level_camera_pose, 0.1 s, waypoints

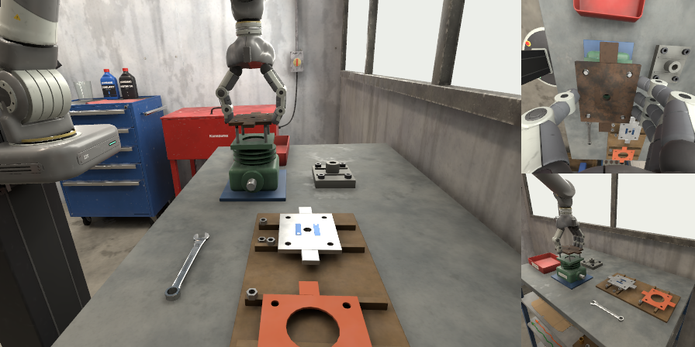R -23 116 743, 0 100 0, 100 0 -9, 94, tips 0 -62 176, 30 55 178, 0 55 178, -30 55 178. Camera 308, -2 35 94, 100 5 0
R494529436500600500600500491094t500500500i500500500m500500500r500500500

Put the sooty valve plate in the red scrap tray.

R494525436500600500600500491079t500528498i500482499m500484499r500483499
